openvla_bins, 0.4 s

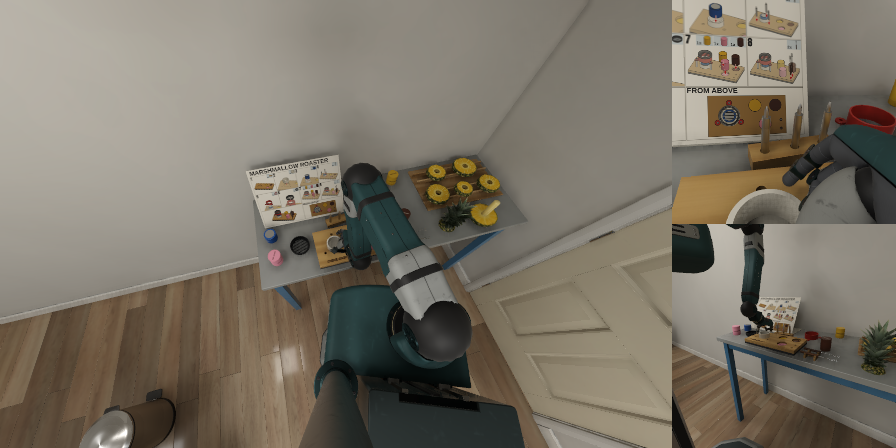R -3 80 1033, -56 25 79, 29 -84 46, 52, tips 15 1 125, 15 92 125, 6 44 74. Base. Camera 1872, 0 -49 -87

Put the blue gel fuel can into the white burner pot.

76 112 123 128 115 110 122 128 132 128 128 124 128 128 128 128 128 128 128
